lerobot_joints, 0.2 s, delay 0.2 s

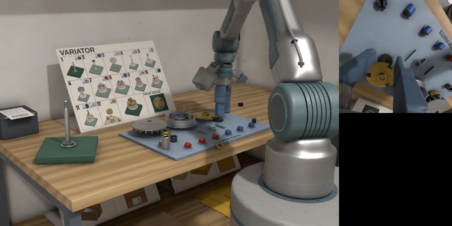R joints 32 36 96 4 52 -56, 509 -288 45, -3 8 -100, -37 93 9, 48. Torso joints 107. Base. Camera -404 795 460, 71 -65 -28, -68 -74 1
{"j1.pos": 32.3, "j2.pos": 36.0, "j3.pos": 96.5, "j4.pos": 3.7, "j5.pos": 51.5, "j6.pos": -56.4, "grip.pos": 53, "t1.pos": 106.7, "forward.pos": 0.0, "left.pos": 0.0, "turn_left.pos": 0.0}

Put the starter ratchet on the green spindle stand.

{"j1.pos": 32.2, "j2.pos": 37.8, "j3.pos": 96.3, "j4.pos": 4.0, "j5.pos": 49.8, "j6.pos": -55.1, "grip.pos": 47, "t1.pos": 106.7, "forward.pos": 0.0, "left.pos": 0.0, "turn_left.pos": 0.0}
